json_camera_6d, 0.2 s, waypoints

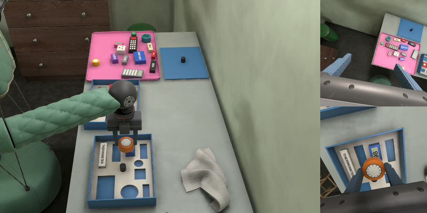R -118 120 1208, -2 76 65, 100 -3 6, 53. L -338 -797 1687, 41 65 64, 14 64 -75, 110. Base. Camera 966, 2 -76 -65
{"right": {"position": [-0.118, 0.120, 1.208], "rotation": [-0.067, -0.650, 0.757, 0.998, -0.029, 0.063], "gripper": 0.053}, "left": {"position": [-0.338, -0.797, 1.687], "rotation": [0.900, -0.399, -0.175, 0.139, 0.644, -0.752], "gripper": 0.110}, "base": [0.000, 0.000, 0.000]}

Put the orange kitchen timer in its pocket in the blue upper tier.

{"right": {"position": [-0.110, 0.160, 1.161], "rotation": [-0.066, -0.643, 0.763, 0.998, -0.029, 0.063], "gripper": 0.043}, "left": {"position": [-0.338, -0.797, 1.687], "rotation": [0.900, -0.399, -0.175, 0.139, 0.644, -0.752], "gripper": 0.110}, "base": [0.000, 0.000, 0.000]}
